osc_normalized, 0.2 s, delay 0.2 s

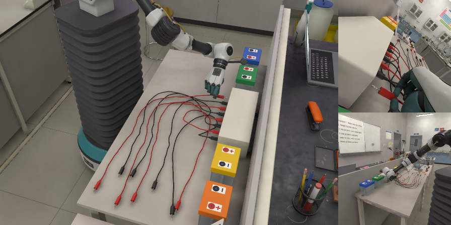R 67 -682 43, -24 -11 -97, -91 -32 26, 0, tips 17 36 106, 19 54 107, 7 45 63, -10 43 56, -22 42 50. Base. Camera -950 -1302 1019, 55 49 -67, 67 -75 0

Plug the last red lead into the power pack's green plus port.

[0.011, -0.018, -0.009, 0.000, 0.000, 0.000, 0.99, 0.000, 0.000, 0.000, 0.000, 0.000, 0.000, 0.000, 0.000, 0.000, 0.000, 0.000, 0.000, 0.000, 0.000, 0.000, 0.000, 0.000, 0.000]
